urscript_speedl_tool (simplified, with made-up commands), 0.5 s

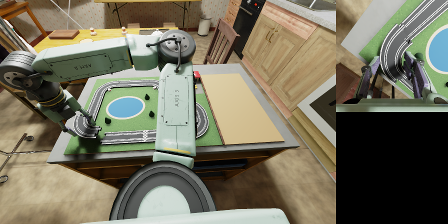R -333 420 257, 1 100 0, 64 0 77, 59. Base. Head -4 52. Camera 1329, 0 79 61, 100 0 0

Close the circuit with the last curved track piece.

speedl(in_tool([0.021, -0.030, 0.052, 0.00, -0.01, 0.04]), a=5)
rq_move(144)
set_base([0.000, 0.000, 0.000])
set_head([0.00, 0.00])
